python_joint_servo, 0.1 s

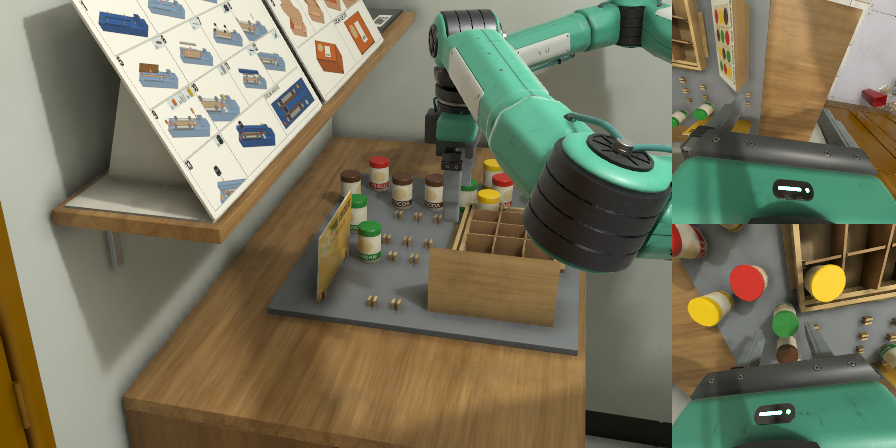R joints 100 59 -106 101 -87 81 -139, 586 -357 107, 1 0 -100, 0 100 0, 60. L joints 107 39 -88 105 -74 98 -112, 542 154 280, 0 0 -100, 0 100 0, 110. Torso joints 640. Base. Camera 425 1141 723, 25 -86 -44, -96 -27 -2
right.servo_j([1.740, 1.027, -1.852, 1.761, -1.515, 1.413, -2.425])
right.gripper.move(0.060)
left.servo_j([1.862, 0.676, -1.544, 1.836, -1.299, 1.712, -1.959])
left.gripper.move(0.110)
torso.move(0.640)
base.move(0.000, 0.000, 0.000)

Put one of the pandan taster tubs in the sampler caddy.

right.servo_j([1.735, 1.026, -1.853, 1.762, -1.520, 1.408, -2.422])
left.servo_j([1.862, 0.676, -1.545, 1.835, -1.299, 1.712, -1.960])
